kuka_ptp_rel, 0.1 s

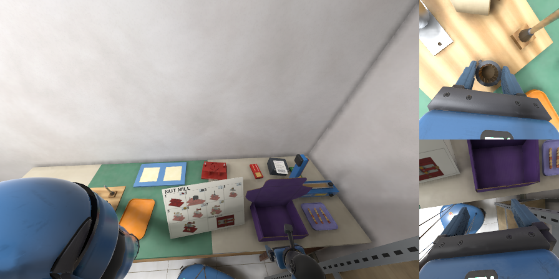R joints 0 -33 142 0 -85 156, 318 -215 1039, 41 0 -91, 38 -91 17, 94. L joints 76 14 70 7 -59 164, 229 728 885, 20 39 -90, 88 -47 0, 56. Torso joints 832. Base. Camera 109 26 1764, 70 23 -67, 31 -95 0

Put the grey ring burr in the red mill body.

R: PTP_REL {A1 0.09, A2 -0.02, A3 0.00, A4 0.04, A5 0.03, A6 -0.08}
L: PTP_REL {A1 0.01, A2 -0.16, A3 0.89, A4 -0.03, A5 -0.74, A6 0.09}
L: GRIP(45.6)
